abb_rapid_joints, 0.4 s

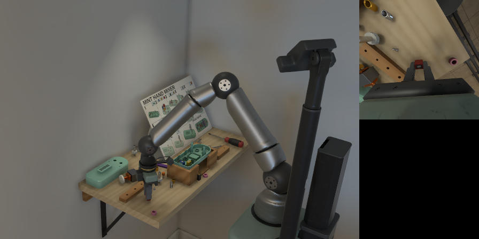R joints 10 38 40 109 -34 45 -4, 497 175 26, 0 0 -100, -80 60 0, 21. Torso joints 529. Base. Camera -376 1331 1080, 48 -75 -44, -83 -55 4
MoveAbsJ [9.8,38.0,39.8,109.0,-33.9,45.3,-4.1], vmax, fine, tool0;
g_MoveTo 20.8;
Set_torso [528.6];
Set_base [0.0,0.0,0.0];

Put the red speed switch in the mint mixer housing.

MoveAbsJ [16.9,30.4,43.0,109.2,-26.6,50.9,-4.8], vmax, fine, tool0;
g_MoveTo 0.0;
Set_base [0.0,-0.1,0.0];
